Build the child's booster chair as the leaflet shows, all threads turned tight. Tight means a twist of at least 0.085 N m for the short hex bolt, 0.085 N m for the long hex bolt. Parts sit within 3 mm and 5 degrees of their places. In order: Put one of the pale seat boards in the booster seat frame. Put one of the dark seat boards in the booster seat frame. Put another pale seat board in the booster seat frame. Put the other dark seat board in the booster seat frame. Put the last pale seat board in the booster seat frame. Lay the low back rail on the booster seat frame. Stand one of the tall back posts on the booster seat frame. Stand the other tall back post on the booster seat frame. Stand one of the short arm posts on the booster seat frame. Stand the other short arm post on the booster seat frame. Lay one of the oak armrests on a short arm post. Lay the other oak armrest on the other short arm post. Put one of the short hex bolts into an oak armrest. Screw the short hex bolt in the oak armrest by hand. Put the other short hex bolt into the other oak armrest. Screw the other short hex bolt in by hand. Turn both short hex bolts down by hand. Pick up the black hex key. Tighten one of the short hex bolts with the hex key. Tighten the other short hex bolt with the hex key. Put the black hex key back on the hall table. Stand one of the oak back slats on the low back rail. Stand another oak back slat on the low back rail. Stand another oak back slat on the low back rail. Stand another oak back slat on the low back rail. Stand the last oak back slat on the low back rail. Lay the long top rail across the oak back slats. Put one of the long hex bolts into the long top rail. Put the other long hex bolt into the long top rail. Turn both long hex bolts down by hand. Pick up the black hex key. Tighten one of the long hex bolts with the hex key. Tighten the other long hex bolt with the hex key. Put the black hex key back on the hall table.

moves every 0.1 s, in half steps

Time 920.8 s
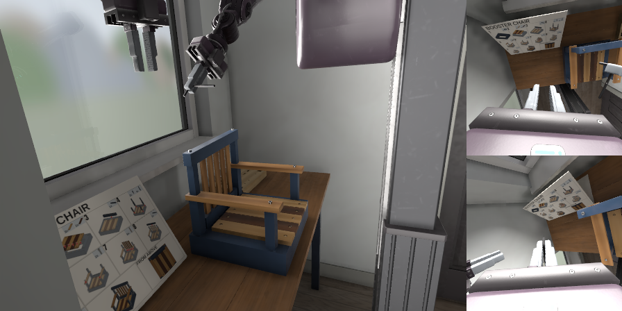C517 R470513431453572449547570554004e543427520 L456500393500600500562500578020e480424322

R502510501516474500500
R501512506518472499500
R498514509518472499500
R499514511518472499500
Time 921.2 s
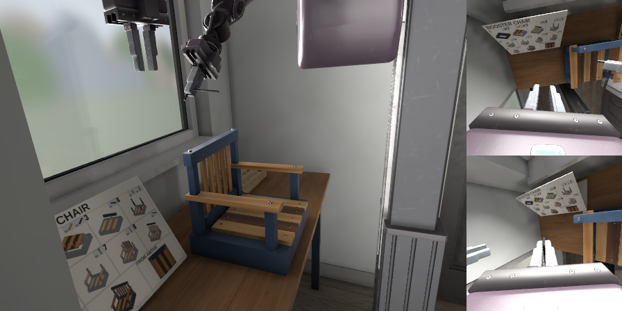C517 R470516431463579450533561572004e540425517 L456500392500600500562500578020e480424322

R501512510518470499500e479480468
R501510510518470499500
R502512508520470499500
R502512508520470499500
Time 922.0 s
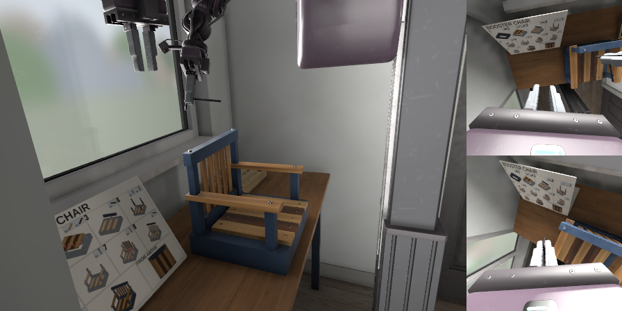C517 R469522436486592464495536593004e531417502 L456500392500600500562500578020e480424322

R501510510518472499500e476504469 L504498501
R501510510518472499500
R499512511518470499500
R499512511518470499500
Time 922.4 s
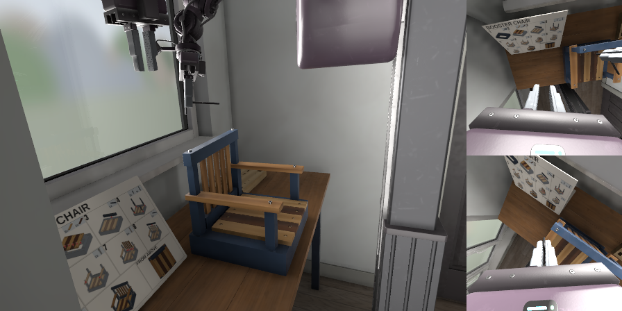C517 R468525438493597475474523594004e527416494 L456500392500600500562500578020e480424322

R499512511518472499500
R499516513518472499500e478502456
R497522513518470499500e476512461
R497532513518470499500e473520457
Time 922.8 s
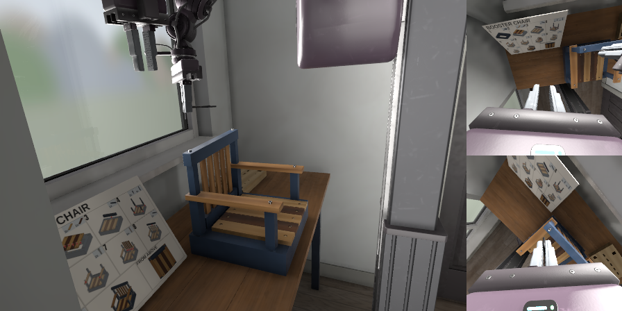C517 R467528440498599486456511589004e522416485 L456500392500600500562500578020e480424322

R499544513518472499500e469528460
R500560508515478500500e463546476
R500570506510484499500e461562491
R501560504e470560504
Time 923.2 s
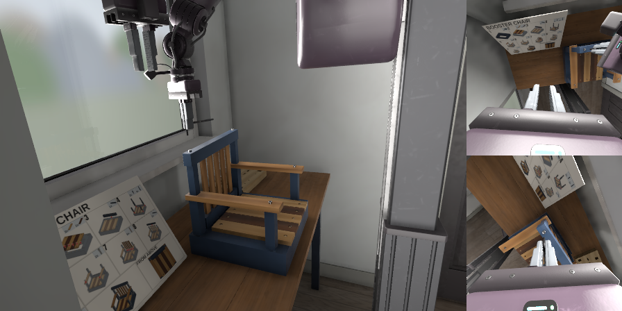C517 R465542442501600499439501579004e515425480 L456500392500600500562500578020e480424322

R503542503502498501500e480550509
R505520503
hold
hold
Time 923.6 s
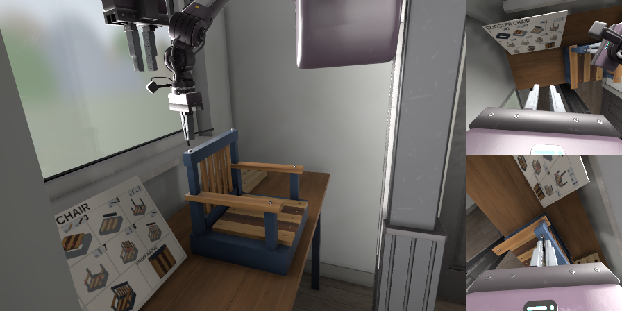C517 R465548442500600500438500578004e513432481 L456500392500600500562500578020e480424322

R504498499
hold
hold
hold
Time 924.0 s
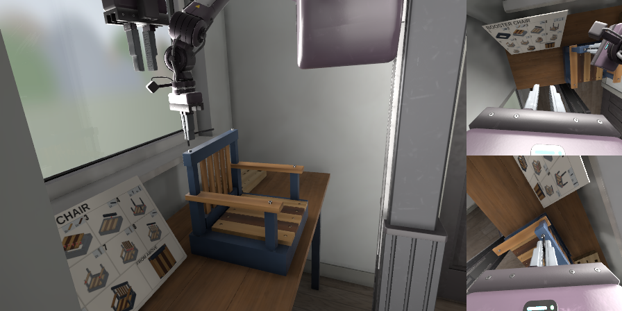C517 R466547442500600500438500578004e512432481 L456500392500600500562500578020e480424322

R502500501
hold
hold
hold
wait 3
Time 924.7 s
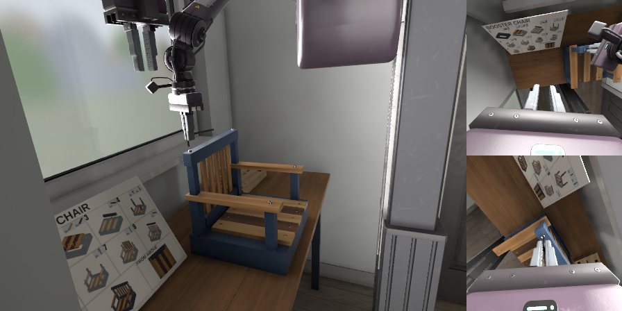C517 R465548442500600500438500578004e512432481 L456500392500600500562500578020e480424322

hold
hold
R504500501498502500504
R504502501498504500500e496516509
R504502501500506500500e494520510
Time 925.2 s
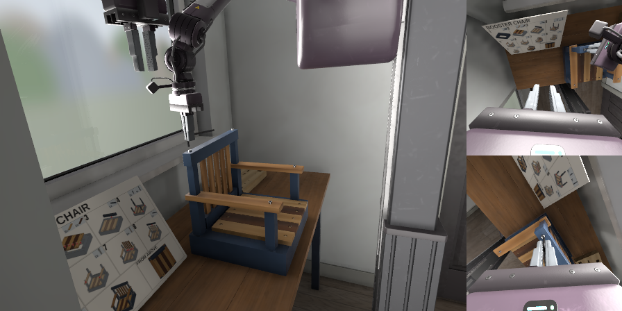C517 R465548442500600500439500580004e512433482 L456500392500600500562500578020e480424322

R506504499500506500500e495518505
R506504499500506500500e496514501
R506504499500506500500
R506502500500506500500
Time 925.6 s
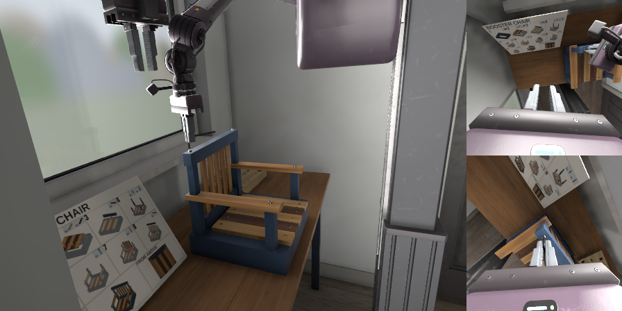C517 R466549441500600500443500582005e512435484 L456500392500600500562500578020e480424322

R506504500500506500500
R504504501
R502506501
R502506501
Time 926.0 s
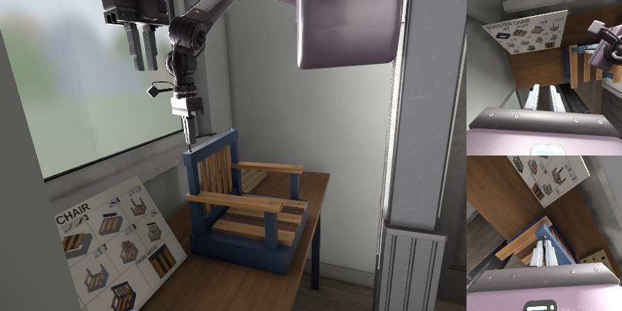C517 R466551441501600500445501584005e511436484 L456500392500600500562500578020e480424322

R502506501
hold
R504500501
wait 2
R504500501500516500500
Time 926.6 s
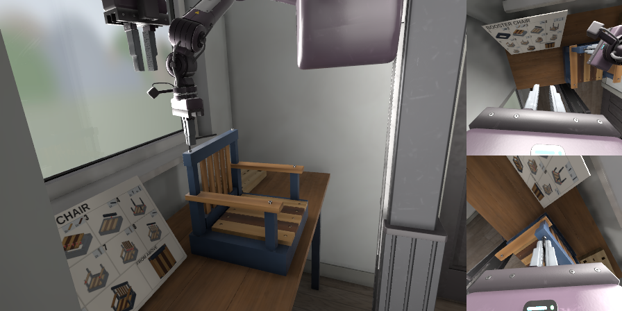C517 R466551441500600500445500583005e511437484 L456500392500600500562500578020e480424322

R504500499500532500500
R504500499500538500500
R504500499500538500500
R504500499500538500500
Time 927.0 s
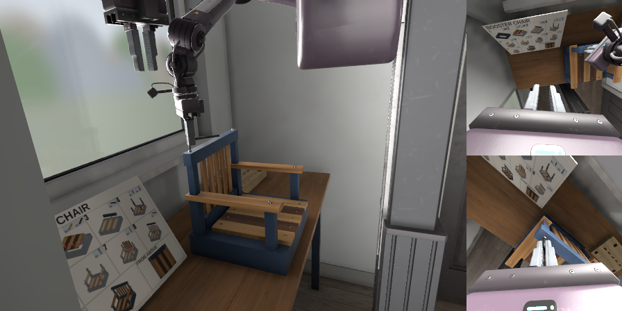C517 R466551441500600500466500594005e511439485 L456500392500600500562500578020e480424322

R504500499500538500500
R504500499500538500500
R504500499500534500500
R504500499500522500500
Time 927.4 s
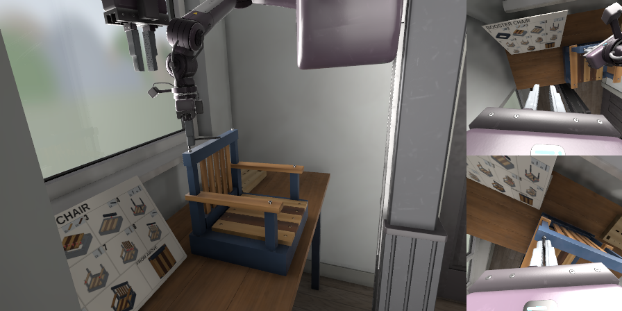C517 R466551441500600500497500600005e511442487 L456500392500600500562500578020e480424322

hold
hold
R504500501500514500500
R504500499500530500500
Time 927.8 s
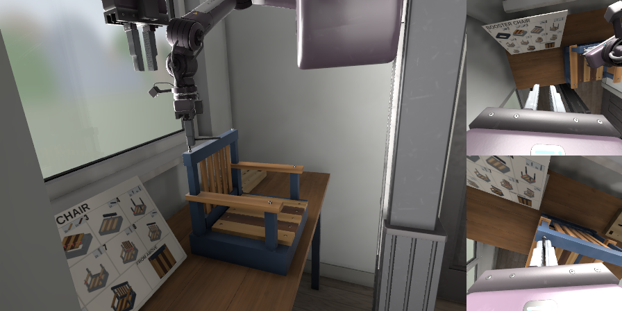C517 R466551440500600500505500600005e511443487 L456500392500600500562500578020e480424322

R504500499500536500500
R502500500498538500500
R502500500498538500500
R502500500500534500500
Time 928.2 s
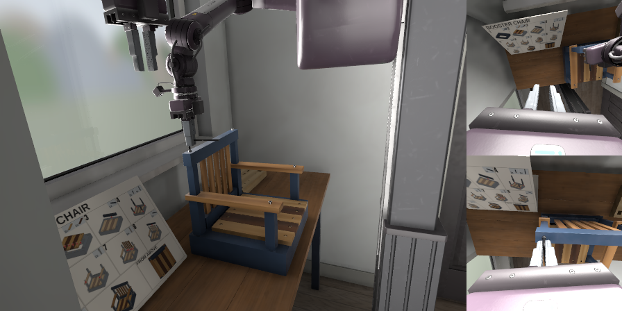C517 R466551440500600499533501594005e511446489 L456500392500600500562500578020e480424322

R504500501500520500500
hold
R502500501500502500500
hold
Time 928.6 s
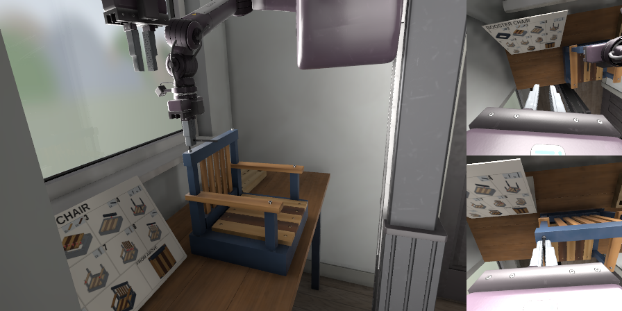C517 R466551440500600499542500591005e511447489 L456500392500600500562500578020e480424322

hold
R504500501500514500500e499498496
R504500499500530500500
R502500500500536500500
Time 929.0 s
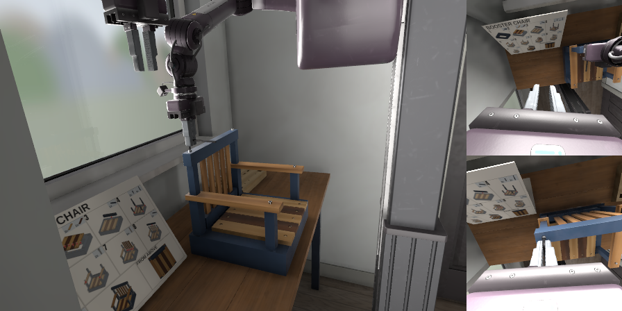C517 R466551440500600500552500585005e511447489 L456500392500600500562500578020e480424322

R502500500500538500500
R502500500500538500500
R502500500500534500500
R502500501500522500500
